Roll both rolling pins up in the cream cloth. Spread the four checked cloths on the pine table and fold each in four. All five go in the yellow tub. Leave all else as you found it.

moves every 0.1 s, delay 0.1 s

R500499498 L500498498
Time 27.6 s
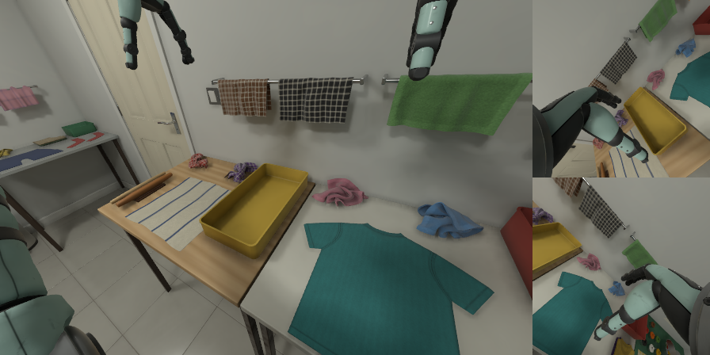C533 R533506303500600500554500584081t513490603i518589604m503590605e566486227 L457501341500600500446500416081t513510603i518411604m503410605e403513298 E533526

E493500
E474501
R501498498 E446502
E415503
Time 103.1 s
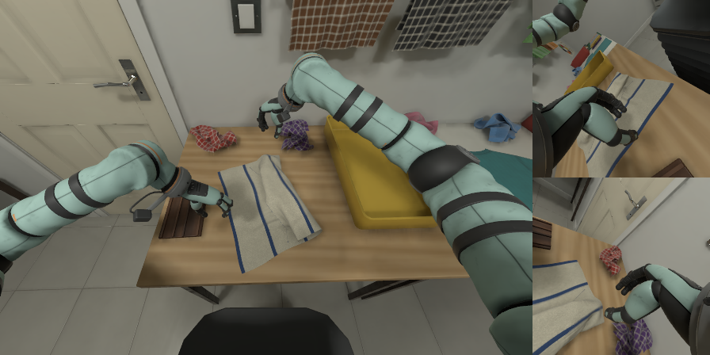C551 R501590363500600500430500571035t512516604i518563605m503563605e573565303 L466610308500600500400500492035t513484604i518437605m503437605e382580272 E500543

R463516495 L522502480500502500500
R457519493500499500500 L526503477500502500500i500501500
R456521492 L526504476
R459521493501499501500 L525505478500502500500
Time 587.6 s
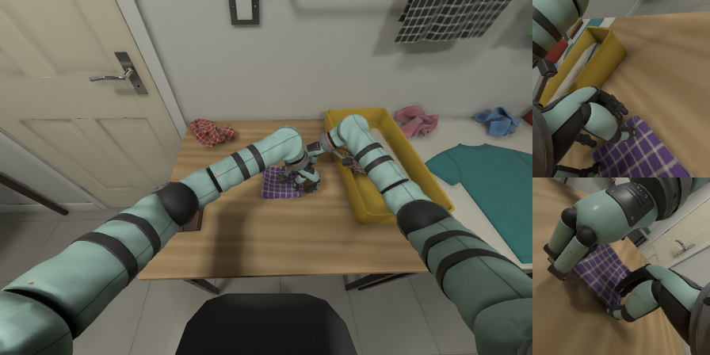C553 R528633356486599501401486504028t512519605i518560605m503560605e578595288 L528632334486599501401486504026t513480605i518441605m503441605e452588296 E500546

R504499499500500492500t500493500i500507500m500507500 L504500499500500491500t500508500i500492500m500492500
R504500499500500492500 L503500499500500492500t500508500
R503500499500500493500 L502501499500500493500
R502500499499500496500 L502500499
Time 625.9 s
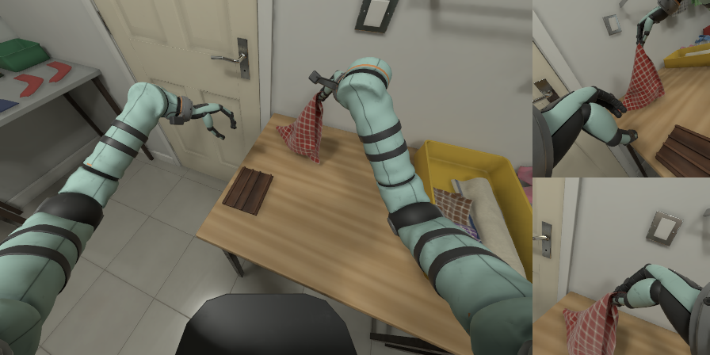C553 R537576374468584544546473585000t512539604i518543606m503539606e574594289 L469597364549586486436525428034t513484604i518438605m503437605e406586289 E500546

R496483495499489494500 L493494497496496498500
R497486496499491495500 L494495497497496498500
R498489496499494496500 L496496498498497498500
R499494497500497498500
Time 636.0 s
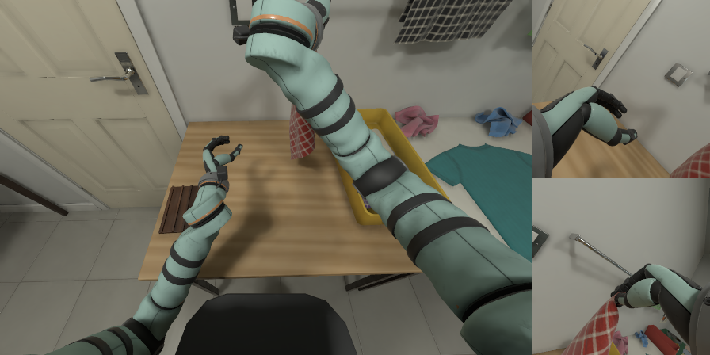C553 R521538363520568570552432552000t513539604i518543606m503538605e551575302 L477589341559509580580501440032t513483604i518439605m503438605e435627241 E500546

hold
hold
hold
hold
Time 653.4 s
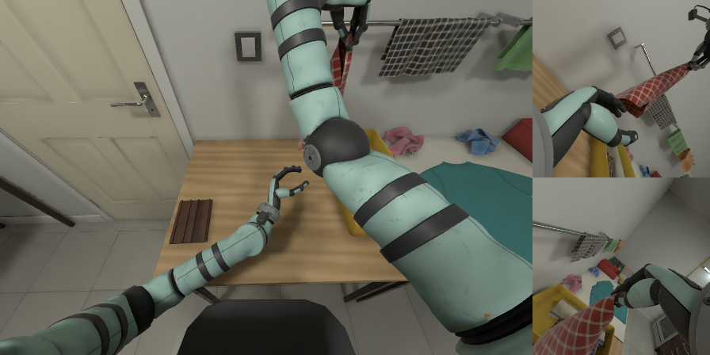C550 R541534366535592520593464507000t513539604i518544606m503537605e524551303 L521603334591470528531503405036t512485604i518437605m503436605e429623261 E500546

L498503502497498502500
hold
hold
hold
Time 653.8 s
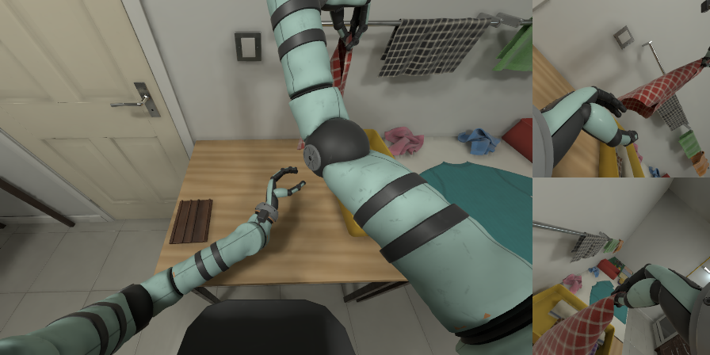C550 R541534366535592520593464507000t513539604i518544606m503537605e524551303 L520605336591474533534500406036t512485604i518437605m503436605e428622261 E500546

hold
hold
L501499498
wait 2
R498499497501500499500
R496499495501498498500
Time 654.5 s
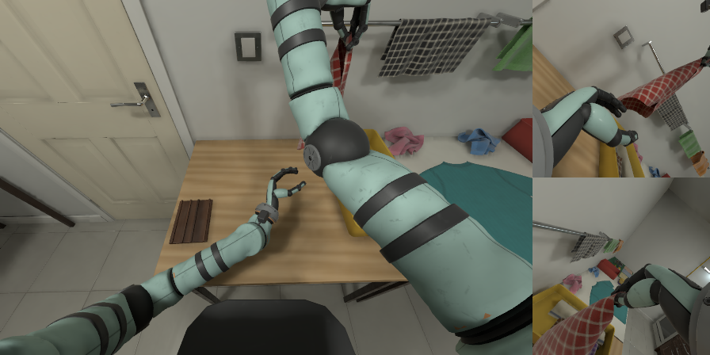C550 R541534366535592520593464507000t513539604i518544606m503537605e524551303 L520606336591474533534500406036t512485604i518437605m503436605e428622261 E500546

R494498493501497497500
R492499492501497496500
R491499492501496495500
R491499492502496495500
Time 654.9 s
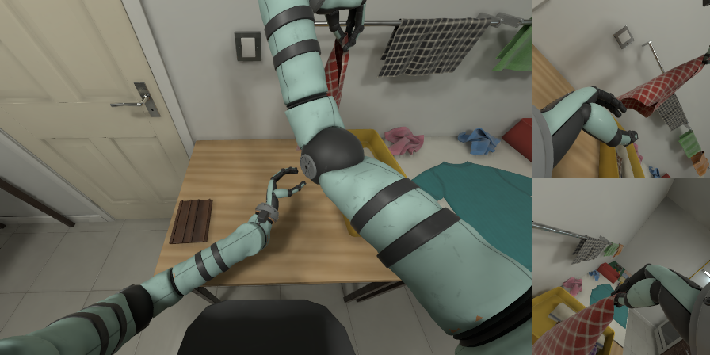C550 R538534364538590522591459510000t513539604i518544606m503537605e523555302 L520606336591474533534500406036t512485604i518437605m503436605e428622261 E500546

R491498492502496496500
R491498492502496496500
R491499492502496495500
R491499492501495495500
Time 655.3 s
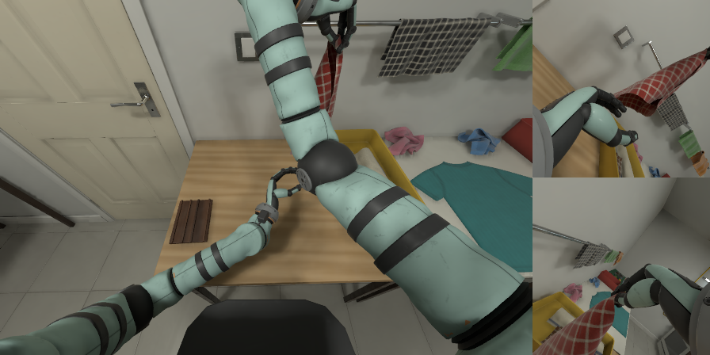C550 R534534362542586528587453514000t512539604i518544606m503537605e522560301 L520606336591474533534500406036t512485604i518437605m503436605e428622261 E500546

R491498492501495495500
R491499493502496495500
R493499494502497497500
R496499495501498498500
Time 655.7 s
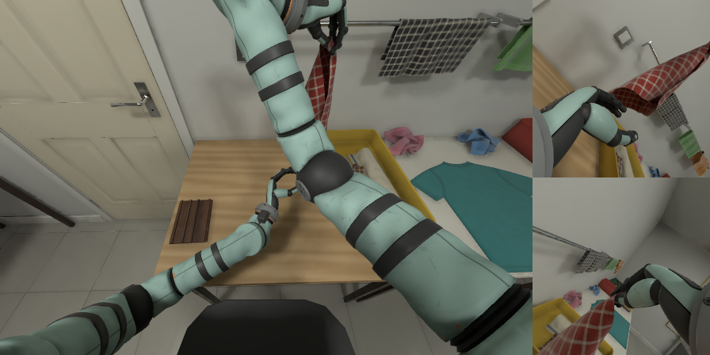C550 R530534359547582533582446519000t512539604i518544606m503537605e522564300 L520605336591474533534500406036t512485604i518437605m503436605e428622261 E500546

hold
R500499498
R500499499500499500500
hold
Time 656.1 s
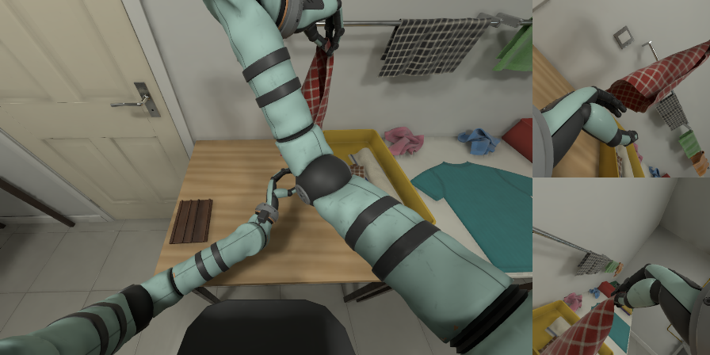C550 R528534358548581534580444520000t512539604i518544606m503537605e522566300 L520606336591474533534500406036t512485604i518437605m503436605e428622261 E500546

hold
R501498498
hold
hold
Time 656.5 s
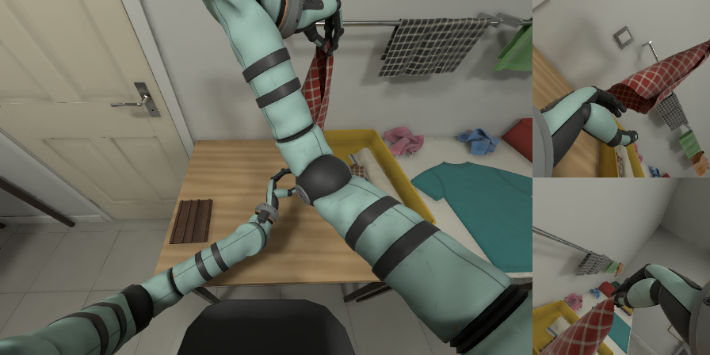C550 R528534358548581534580444521000t512539604i518544606m503537605e522566300 L520606336591474533534500406036t512485604i518437605m503436605e428622261 E500546

hold
hold
hold
hold
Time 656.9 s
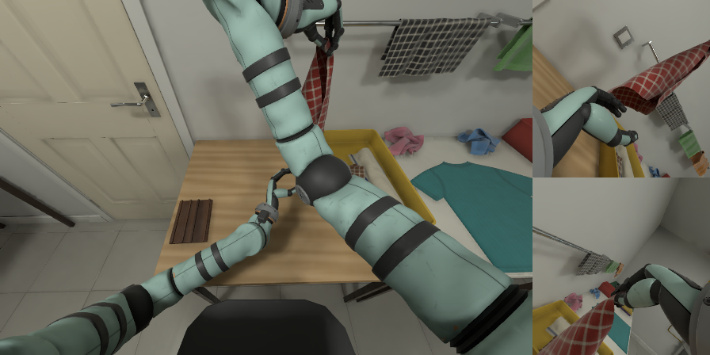C550 R528534358548581534580444521000t512539604i518544606m503537605e522566300 L520606336591474533534500406036t512485604i518437605m503436605e428622261 E500546

hold
hold
hold
hold
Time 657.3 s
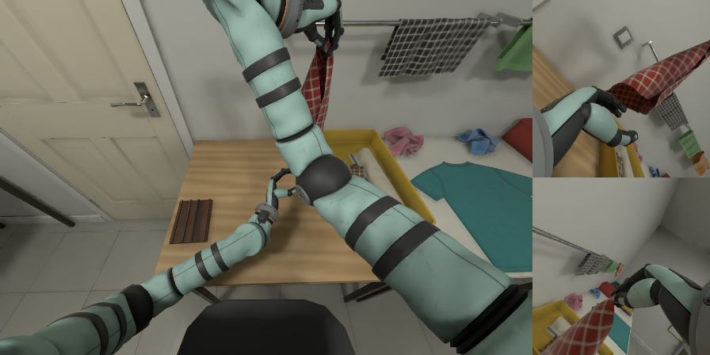C550 R528534358548581534580444521000t512539604i518544606m503537605e522566300 L520606336591474533534500406036t512485604i518437605m503436605e428622261 E500546

hold
hold
hold
hold
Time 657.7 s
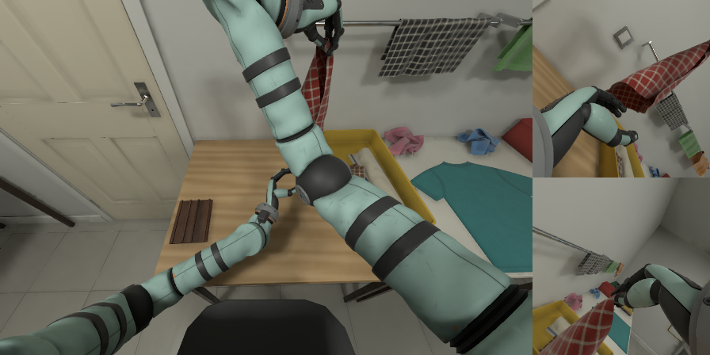C550 R528534358548581534580444521000t512539604i518544606m503537605e522566300 L520606336591474533534500406036t512485604i518437605m503436605e428622261 E500546

hold
hold
hold
hold
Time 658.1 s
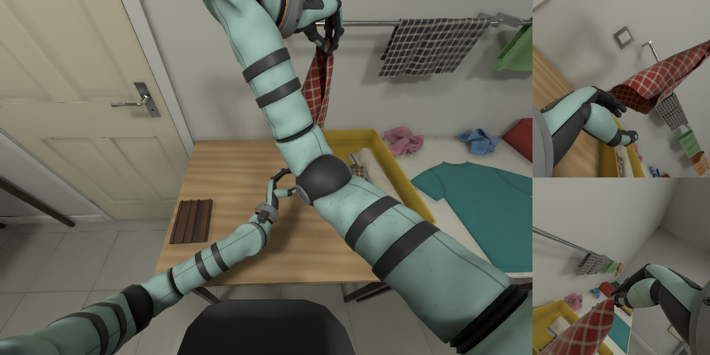C550 R528534358548581534580444521000t512539604i518544606m503537605e522566300 L520606336591474533534500406036t512485604i518437605m503436605e428622261 E500546

hold
hold
hold
hold
